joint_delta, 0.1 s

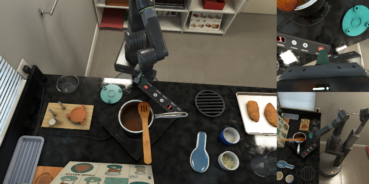R joints -35 10 111 0 59 45, 351 126 132, 0 0 -100, -18 -98 0, 0. Torso joints 478. Base. Camera 868 199 1010, -45 -9 -89, -24 97 3

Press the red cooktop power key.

R486511515500474514501 B500500500
